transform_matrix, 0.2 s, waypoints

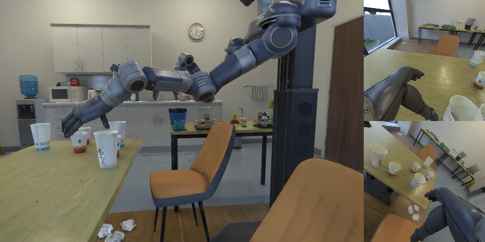R 464 -237 1005, 0 0 -100, 100 0 0, 96, tips 15 -12 123, 21 106 124, 4 106 125, -13 107 122, -28 104 102. L 715 229 921, 26 -58 -77, -91 -41 0, 96, tips 15 12 123, 21 -106 124, 4 -106 125, -13 -107 122, -28 -104 102. Base. Camera 459 908 1022, -7 -99 -13, -100 7 -1
right matrix: 0.001 1.000 -0.002 0.464 1.000 -0.001 0.002 -0.237 0.002 -0.002 -1.000 1.005; gripper: 0.096; thumb: 0.015 -0.012 0.123; index: 0.021 0.106 0.124; middle: 0.004 0.106 0.125; ring: -0.013 0.107 0.122; little: -0.028 0.104 0.102
left matrix: 0.318 -0.911 0.263 0.715 -0.703 -0.413 -0.579 0.229 0.636 -0.001 -0.772 0.921; gripper: 0.096; thumb: 0.015 0.012 0.123; index: 0.021 -0.106 0.124; middle: 0.004 -0.106 0.125; ring: -0.013 -0.107 0.122; little: -0.028 -0.104 0.102
base: 0.000 0.000 0.000

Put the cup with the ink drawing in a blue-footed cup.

right matrix: 0.001 1.000 -0.001 0.464 1.000 -0.001 0.002 -0.237 0.002 -0.001 -1.000 1.005
left matrix: 0.225 -0.955 0.192 0.698 -0.734 -0.296 -0.611 0.175 0.641 -0.004 -0.768 0.921
